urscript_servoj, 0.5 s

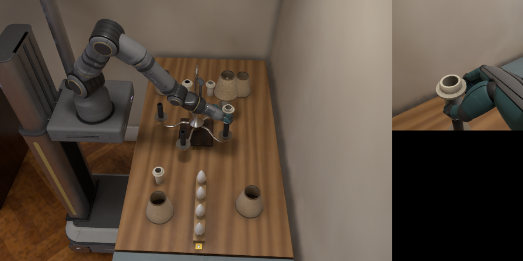R joints 32 27 26 124 5 -27 47, 573 -25 221, 59 50 -64, 65 -76 0, 23, tips 12 21 104, 17 57 105, 3 57 105. Torso joints 591. Base. Camera 481 -927 1165, -2 65 -76, 100 4 1
servoj([0.5576, 0.4636, 0.4567, 2.1626, 0.0882, -0.4749, 0.8213])
rq_move(181)
set_thumb([0.012, 0.021, 0.104])
set_index([0.017, 0.057, 0.105])
set_middle([0.003, 0.057, 0.105])
set_torso([0.591])
set_base([0.000, 0.000, 0.0000])

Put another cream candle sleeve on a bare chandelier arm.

servoj([0.5405, 0.5537, 0.4376, 2.1524, 0.0763, -0.5504, 0.8015])
rq_move(229)
set_thumb([0.013, 0.036, 0.100])
set_index([0.017, 0.047, 0.102])
set_middle([0.003, 0.051, 0.103])
set_base([0.000, 0.000, -0.0001])
